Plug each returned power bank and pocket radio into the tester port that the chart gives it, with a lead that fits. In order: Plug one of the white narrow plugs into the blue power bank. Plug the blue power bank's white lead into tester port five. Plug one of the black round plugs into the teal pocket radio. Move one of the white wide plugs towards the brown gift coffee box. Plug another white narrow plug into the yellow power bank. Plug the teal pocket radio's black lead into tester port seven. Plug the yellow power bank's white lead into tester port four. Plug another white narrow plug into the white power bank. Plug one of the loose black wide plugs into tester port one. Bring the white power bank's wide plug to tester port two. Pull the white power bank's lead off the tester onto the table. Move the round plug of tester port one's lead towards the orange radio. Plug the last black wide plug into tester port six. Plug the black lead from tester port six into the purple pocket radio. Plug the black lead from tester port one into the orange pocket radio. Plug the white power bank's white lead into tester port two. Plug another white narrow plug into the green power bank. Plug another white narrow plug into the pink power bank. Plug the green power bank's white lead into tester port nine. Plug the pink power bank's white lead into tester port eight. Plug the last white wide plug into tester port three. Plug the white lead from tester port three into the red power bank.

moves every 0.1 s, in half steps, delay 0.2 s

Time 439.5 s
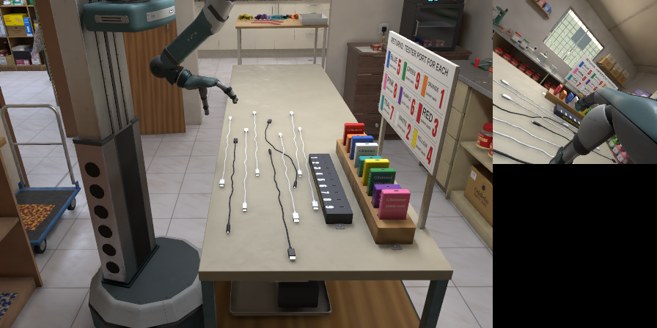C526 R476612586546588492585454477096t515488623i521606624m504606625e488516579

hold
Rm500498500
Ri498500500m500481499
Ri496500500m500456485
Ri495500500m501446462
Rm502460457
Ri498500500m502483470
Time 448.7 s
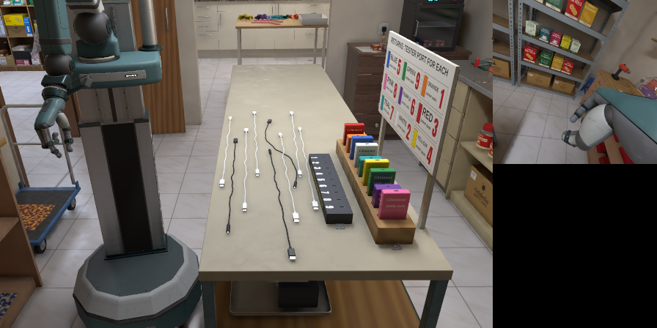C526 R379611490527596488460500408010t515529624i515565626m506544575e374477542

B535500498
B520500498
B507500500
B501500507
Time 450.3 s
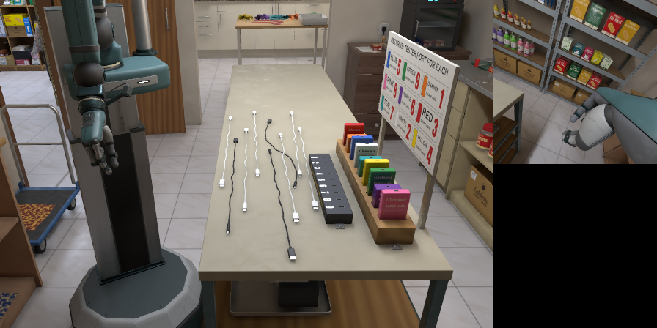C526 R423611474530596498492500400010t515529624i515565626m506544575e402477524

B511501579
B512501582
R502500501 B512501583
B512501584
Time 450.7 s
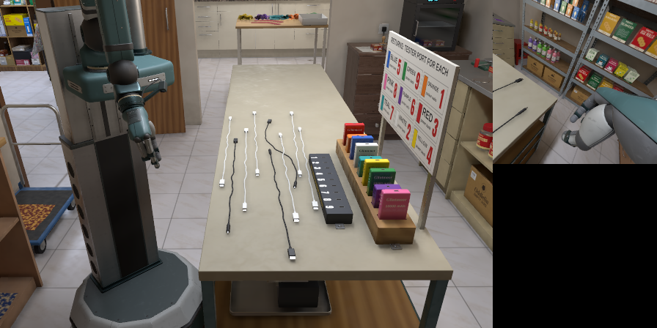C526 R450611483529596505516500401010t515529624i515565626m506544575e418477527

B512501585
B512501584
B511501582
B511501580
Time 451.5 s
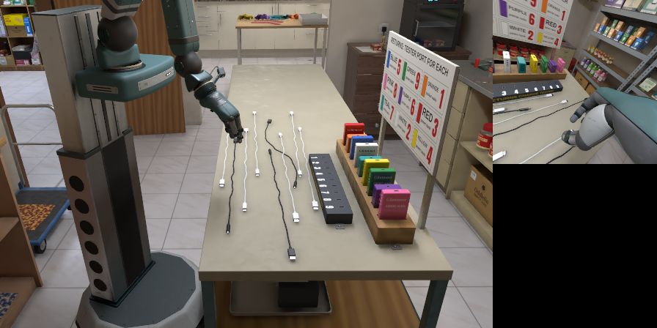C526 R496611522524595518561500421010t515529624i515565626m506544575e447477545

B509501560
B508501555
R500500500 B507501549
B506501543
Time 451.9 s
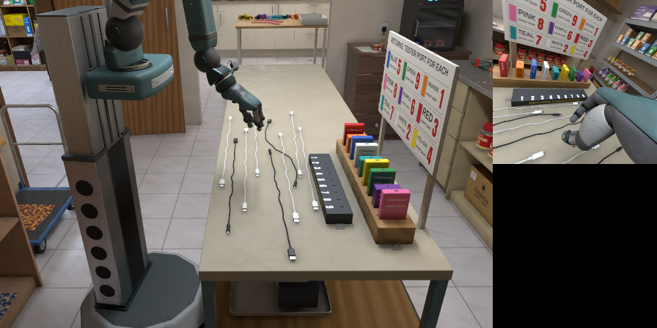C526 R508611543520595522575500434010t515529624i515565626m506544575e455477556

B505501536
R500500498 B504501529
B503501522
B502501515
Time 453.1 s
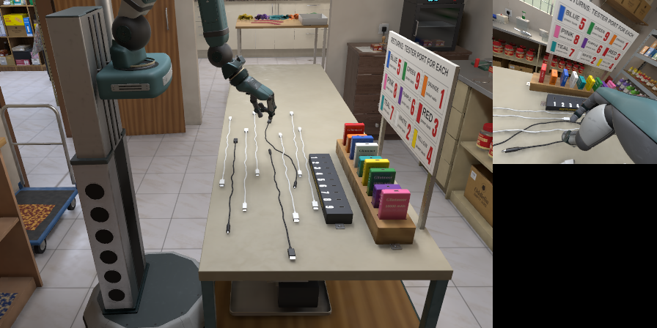C526 R514612561516596525585500447010t515529624i515565626m506544575e461478565

R551538588502478500500
R550540593502476500500
R550540595501478498500
R551540597501480498500
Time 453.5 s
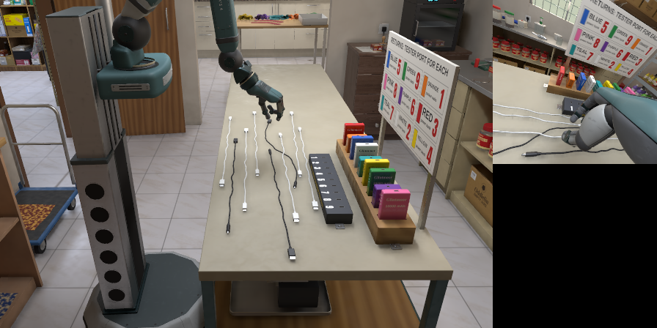C526 R524620578511595528592501461010t515529624i515565626m506544575e471486573

R551540597502480500500
R551540597502482500500
R550540595502484500500
R550540595501484498500
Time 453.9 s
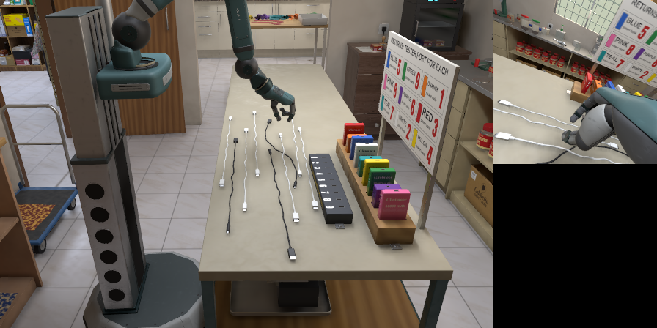C526 R534629597507595530597501475010t515529624i515565626m506544575e479496584

R548540595501484498500
R547538589502486500500
R543538582502490500500
R535534565501492498500
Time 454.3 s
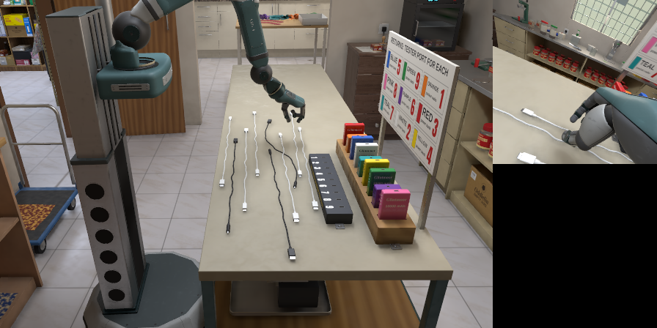C526 R545638617503595531599501487010t515529624i515565626m506544575e485507594

R525526549501494498500
R513514528
R504504509
R500500500500500500500
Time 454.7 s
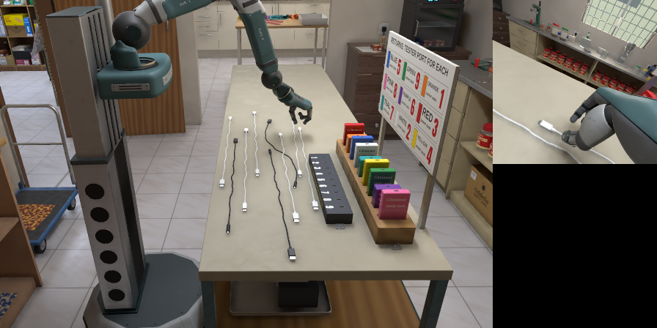C526 R552644630502595532600500493010t515529624i515565626m506544575e487516599

hold
hold
R502520516500498500500t500501500i500498500
R501538531500494500500t501506499i501494499m500500499
R502542533t500501500i500498500
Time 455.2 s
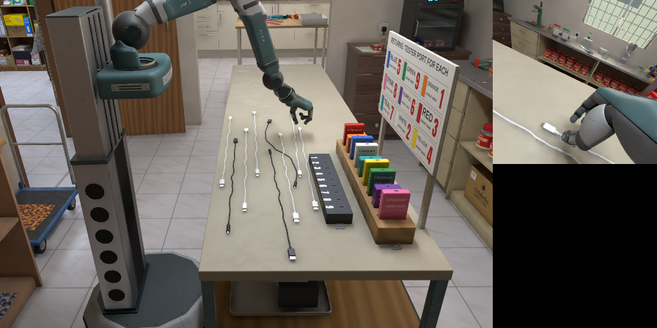C526 R552645631502595532600500493010t515529624i515565626m506544575e487517600

R502536526502496500500t500501500
R500526518
R500516510500498500500m500500501
R501508506
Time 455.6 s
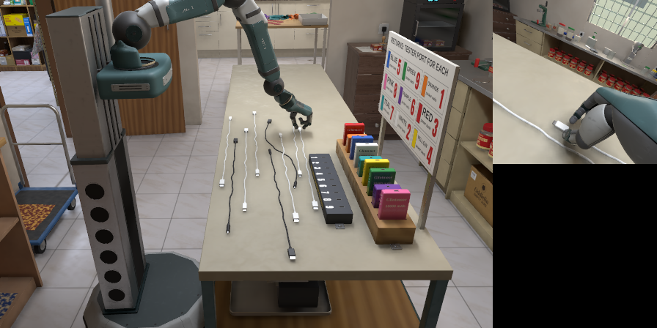C526 R552653637501594533600501497006t515531624i515562626m506544574e489525604

R499504502
hold
hold
Rt500504500i501495500
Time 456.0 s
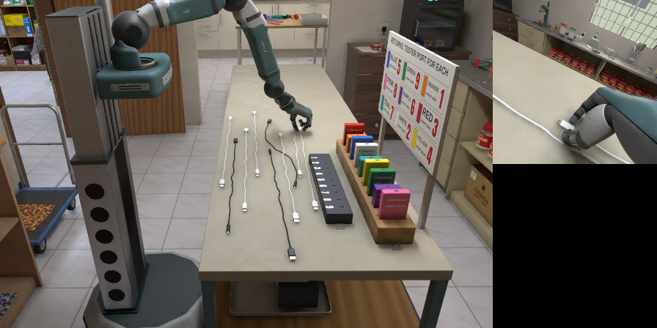C526 R553654638501594533600500497006t515531624i515562626m506544575e489526604

hold
R498504500500500500500t500504500i501494500
Rt500500499i500498499
Rt500504499i500494498m500500498
Rt501505499i501494498m500500497
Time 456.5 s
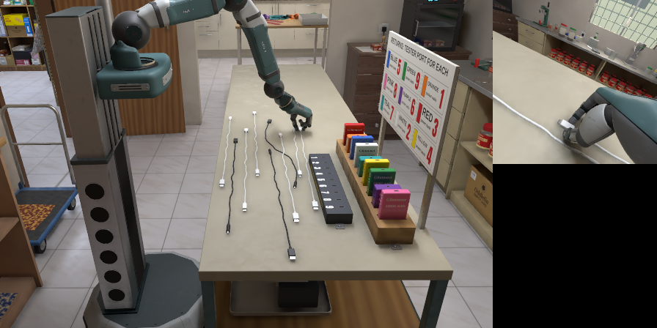C526 R553654638501594533600500497002t515534624i516559626m506544575e489526604

Rm500500497
Rm500500497
Rm500500497
hold
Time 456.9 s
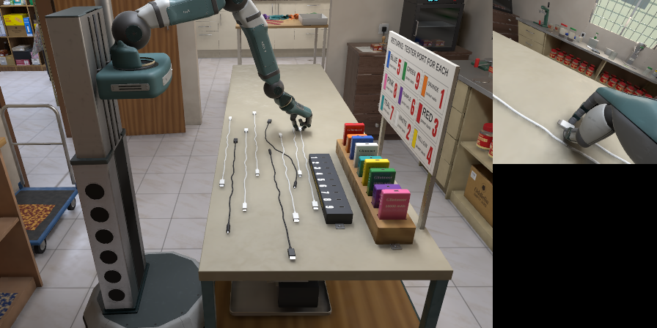C526 R552654638501594533600500498001t515534624i516558626m506544572e489526604

R500504498508508498500m500500497
R497506495524524496500
R494506493536534495500
R494508493542536494500
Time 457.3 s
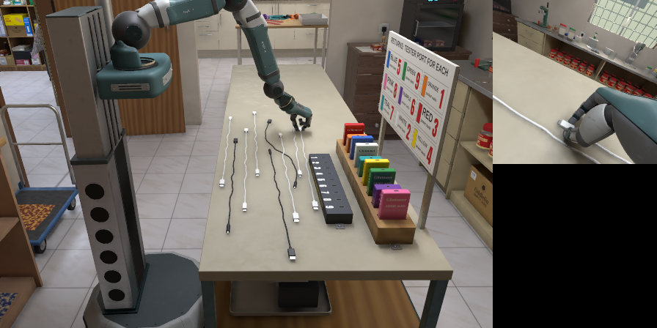C526 R553654638503593537600500493001t515534624i516558626m506544568e489527604

R496510493543532489500
R496510493544530485500
R494512493546526484500
R495514495547524482500
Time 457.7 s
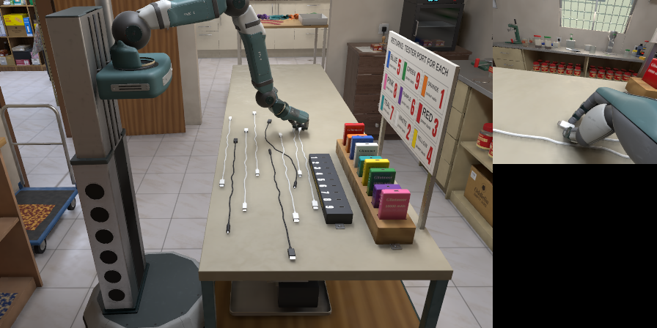C526 R552655638520577560595499469001t516534624i516558626m506544567e491533604

R495516495546520478500
R497516495548516476500
R497514495536510481500t498504498m500500499
R497510497518504491500
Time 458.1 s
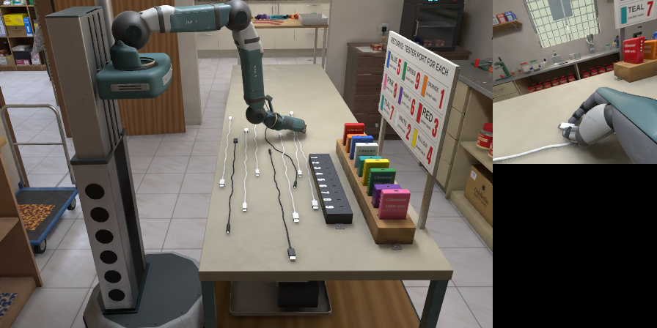C526 R552656638541549577589500454001t517534624i516558626m506544567e492548604

Rt498505498i500494498
hold
R500506498500500500500
hold
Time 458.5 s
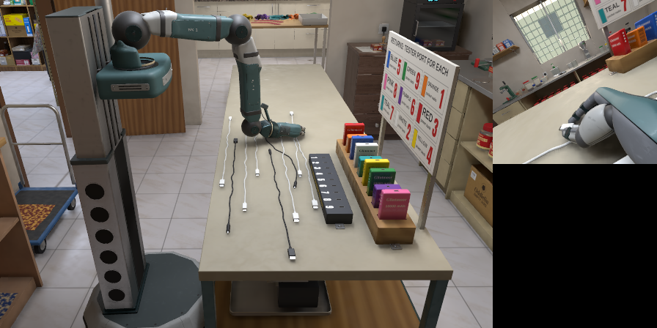C526 R552656638546536581587500451002t517534624i516557626m506544567e492553604

hold
Rt499510498i501491497
Rt500515496i502486495m500500499
Rt500516495i503484494m500501498
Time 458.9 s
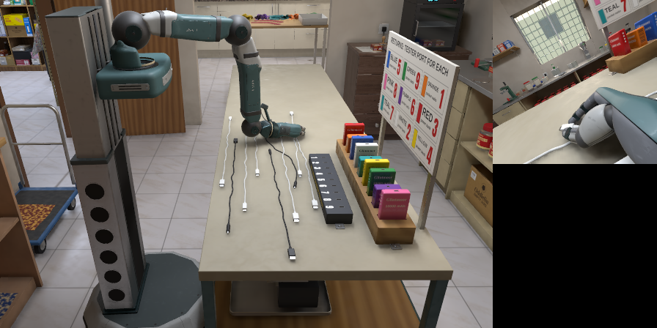C526 R552656638546536581587499451001t517534624i516557625m506544566e492553604

R500500498497500503500m500501497
R501468498482496511500
R508430490467494515500
R518410465460494512500t500514496i501486495m500500499
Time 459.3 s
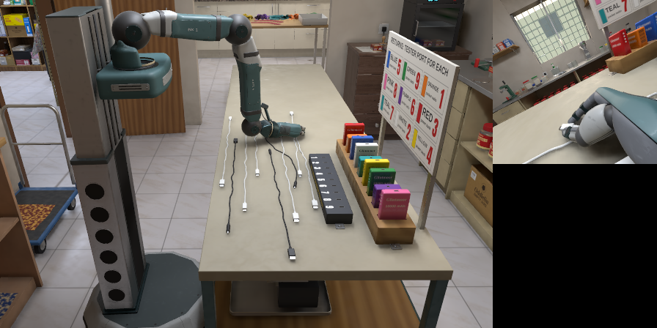C526 R552654637544542579587500452001t516535624i517556625m507545564e492548604

R527414442458496506500t501515495i502484494
R535420427458496504500
R540424422458496504500
R540426420460494504500t501516495
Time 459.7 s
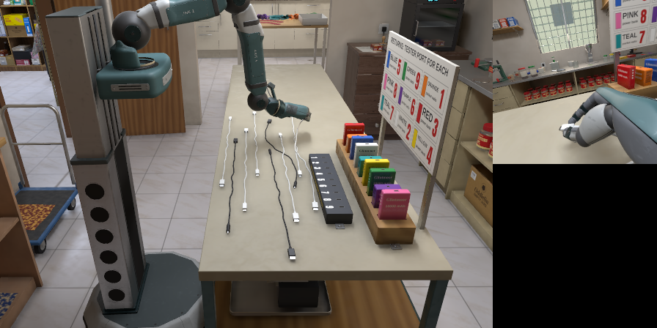C526 R557637626538566565589491456001t516534624i517556626m507545563e490521596

R539428418462494503500
R541430418462492505500
R543432415463492507500t501513496i501487495
R544438413463490509500t502515495i502485494
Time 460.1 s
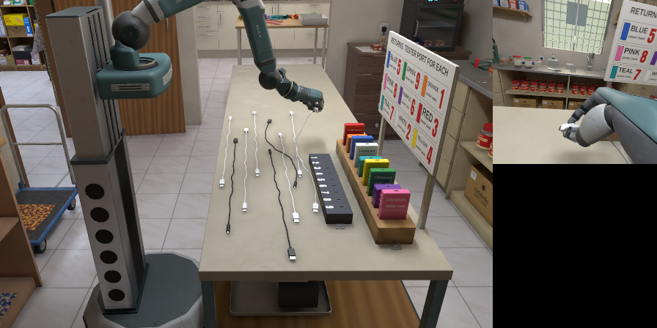C526 R566622608533583544592482465001t515535624i517556626m507545563e485505585

R545446408464490511500t502513496i502487495
R548462403464488511500t502515495i502485494
R551472399464488511500t501516495
R550486397466486513500
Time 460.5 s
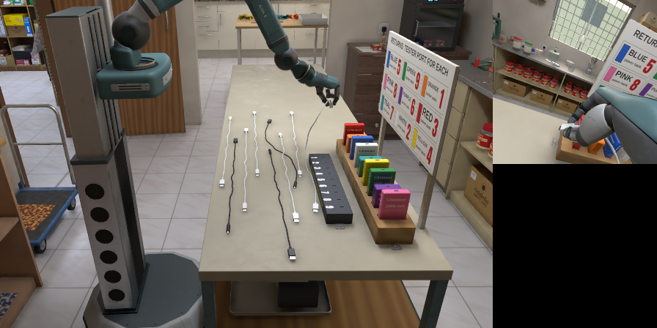C526 R575611588524595522595481477001t516534624i517556626m507545563e481497577

R549494397468486514500
R548500402472488513500
R543504407476488512500
R537512417480490509500
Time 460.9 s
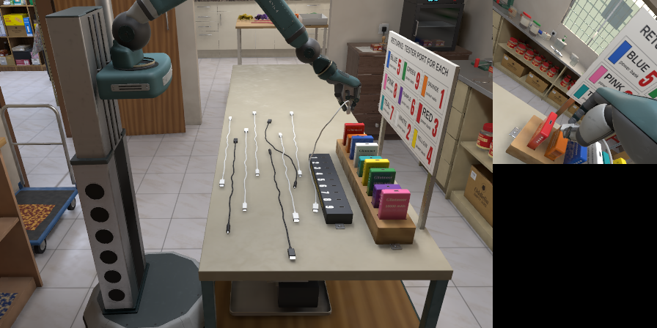C526 R585609566513599501599487491001t516534625i516556626m507545563e484502568

R534518428485494506500
R527524442491498504500
R519526454
R510518475498502500500t501514495i502487495
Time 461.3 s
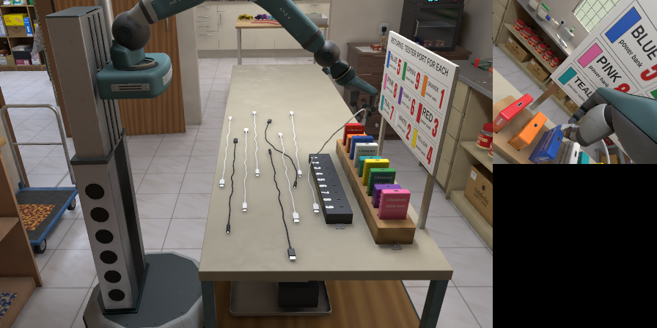C526 R592613550507599490600493497001t516534625i516556626m507545563e489511562

Rt501509497i501492497
Rt501507498i501493498
R500498498500500498500
R500500498
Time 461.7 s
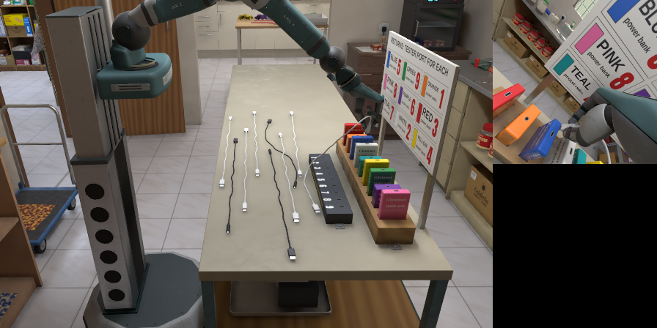C526 R594615547506599490600493497002t516534624i516557626m507545563e490514561

Rm500500501
hold
R498500500
R488508503502502500500
R481514505504506499500
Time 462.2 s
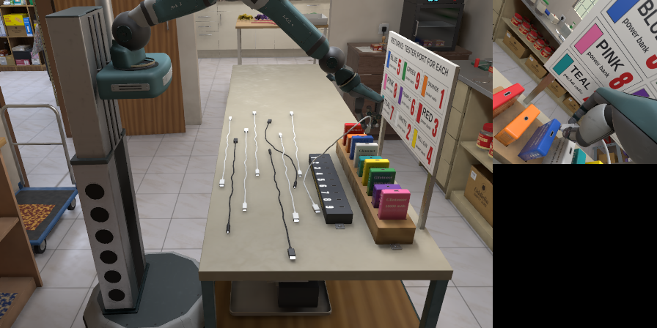C526 R593616547507599490600493497002t516534624i516557626m507545564e490514561

R484516504504504499500
R496512501
R502510500
R502506500
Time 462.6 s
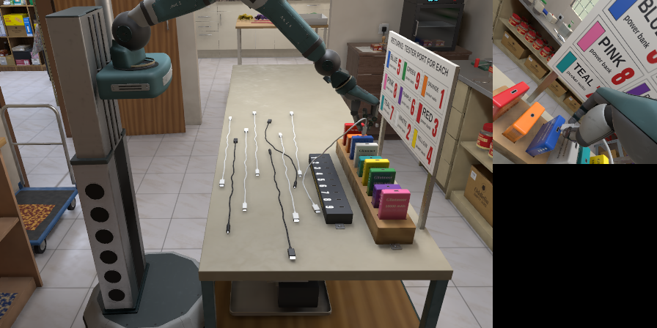C526 R591618548507599492600492494002t516534624i516557626m507545564e490513561

R500504500
R500504500
Rt500510497i502490496m500500499
R500504498t500511497i502488496
